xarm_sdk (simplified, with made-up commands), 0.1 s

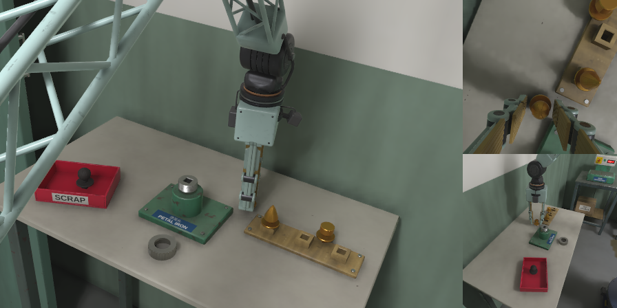R 934 61 43, 0 0 -100, -96 -29 0, 48. Camera 74 -277 713, 77 35 -53, 46 -88 8
arm.set_servo_cartesian([934.2, 60.7, 42.6, 179.9, 0.0, -73.2])
arm.set_gripper_position(232)

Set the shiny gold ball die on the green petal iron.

arm.set_servo_cartesian([934.2, 60.7, 43.2, 179.9, 0.0, -72.7])
